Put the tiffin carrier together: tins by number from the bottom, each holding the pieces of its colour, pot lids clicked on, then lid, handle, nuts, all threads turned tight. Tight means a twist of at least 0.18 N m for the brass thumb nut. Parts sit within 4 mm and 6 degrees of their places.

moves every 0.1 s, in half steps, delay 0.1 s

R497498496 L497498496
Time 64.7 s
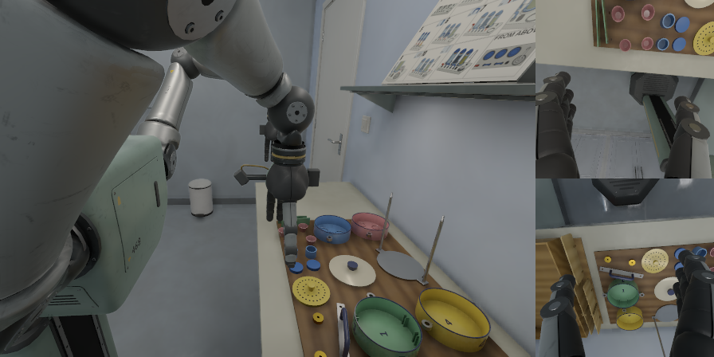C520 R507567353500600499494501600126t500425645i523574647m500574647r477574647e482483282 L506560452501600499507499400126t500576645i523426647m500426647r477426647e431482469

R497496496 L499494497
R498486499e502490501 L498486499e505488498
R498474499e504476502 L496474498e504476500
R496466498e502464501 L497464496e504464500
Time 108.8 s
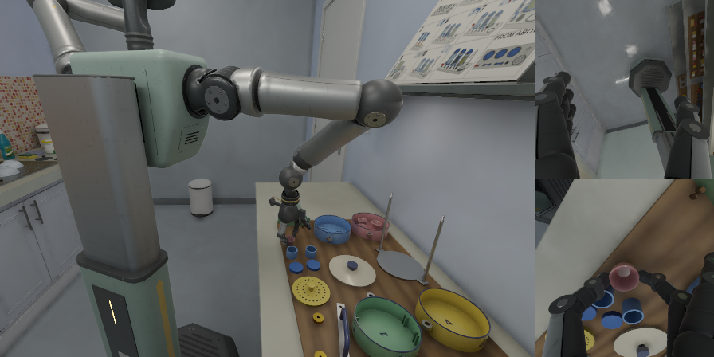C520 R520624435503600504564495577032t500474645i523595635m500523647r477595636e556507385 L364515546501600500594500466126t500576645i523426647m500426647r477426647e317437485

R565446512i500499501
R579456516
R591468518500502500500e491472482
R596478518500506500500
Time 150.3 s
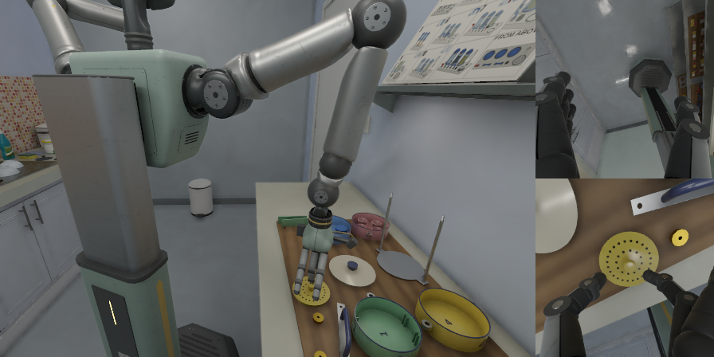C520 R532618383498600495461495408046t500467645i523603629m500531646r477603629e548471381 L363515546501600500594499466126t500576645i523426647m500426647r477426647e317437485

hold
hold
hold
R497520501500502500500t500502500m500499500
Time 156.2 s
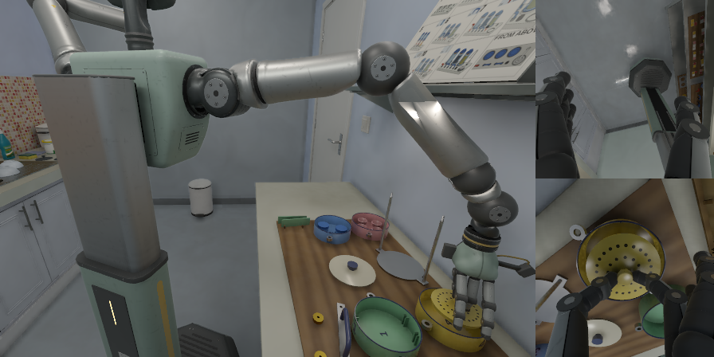C520 R612613357498600495458494409016t500483645i523588640m500516647r477587640e554490382 L364515546501600500594500466126t500576645i523426647m500426647r477426647e317437485

R494536508
R496544505
R497544501
R496534498
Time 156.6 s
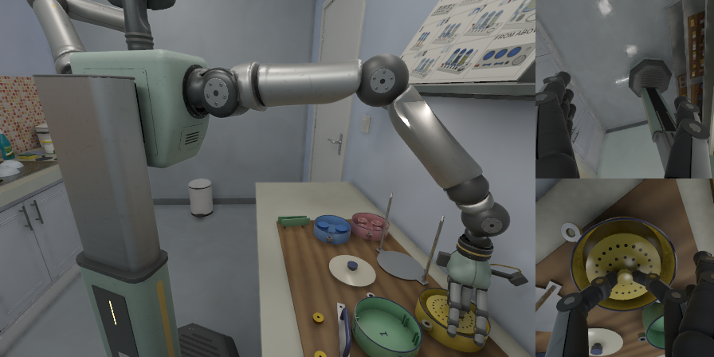C520 R611623359498600495458494409016t500483645i523588640m500516647r477587640e554498382 L364515546501600500594500466126t500576645i523426647m500426647r477426647e317437485

R496518498
R498506499
hold
hold
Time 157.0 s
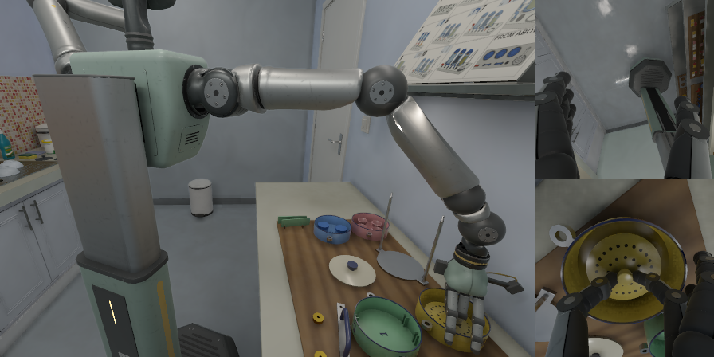C520 R611625359498600495458494409016t500483645i523588640m500516647r477587640e555500382 L364515546501600500594500466126t500576645i523426647m500426647r477426647e317437485

hold
Rt500503499m500494498
R496496498t500501500m500498500
Rt500499500m500501500
hold
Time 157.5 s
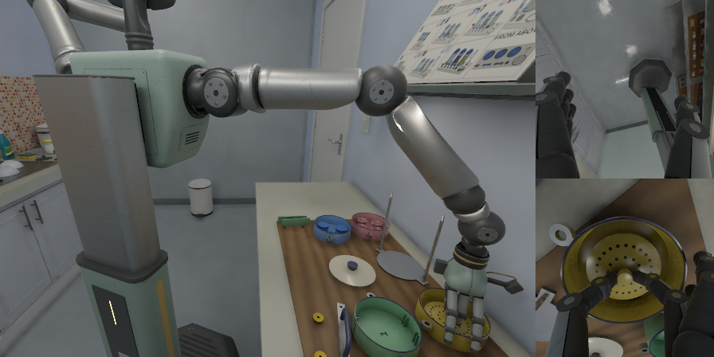C520 R611625359498600495458494409017t500482645i523588640m500517647r477587640e555500382 L364515546501600500594500466126t500576645i523426647m500426647r477426647e317437485

Rt500499500m500501500
R498494499t500499500m500501500
R498480499t500497500m500503500
R498464499m500502500
R499458497t500498500i500506497r500506497
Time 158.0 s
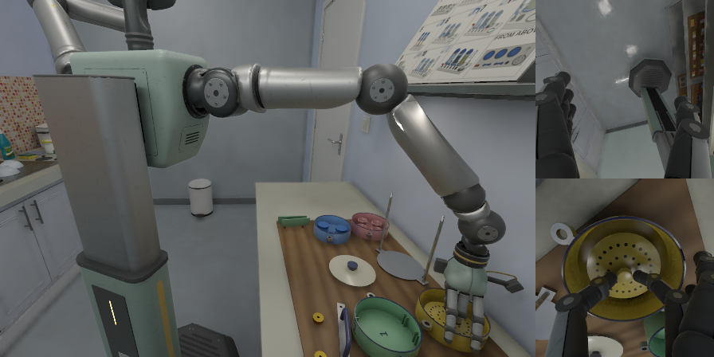C520 R611624359498600495458494409020t500480645i523588640m500519647r477587640e555499382 L364515546501600500594500466126t500576645i523426647m500426647r477426647e317437485

R496462498i500510493r500510493
R498476499i500511492r500511492
Ri500505496r500508493
Rr500506495
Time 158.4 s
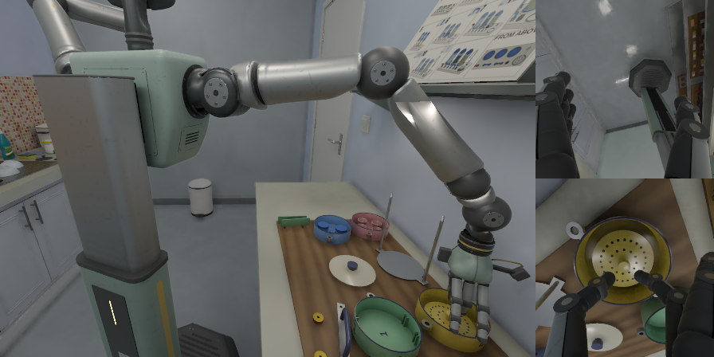C520 R611616359498600495458495409023t500479645i523595636m500520647r477596635e554492382 L364515546501600500594500466126t500576645i523426647m500426647r477426647e317437485

Ri500504497r500504497
R496496498t500499500i500504497m500501500
R495480502t500496500i500504496m500504500r500501499
R489468508500502500500t500492500i500503497m500508500
